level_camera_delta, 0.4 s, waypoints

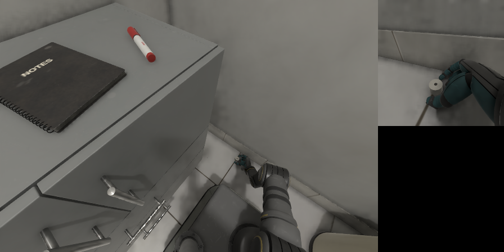R 334 972 358, -55 71 45, 64 1 77, 30, tips 13 10 104, 13 68 105, 6 36 62. Base. Head 40 57. Camera 985, 0 84 54, 100 0 0

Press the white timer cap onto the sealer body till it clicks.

R500500500500500500492t500505500i500495500m500500500 B500500500
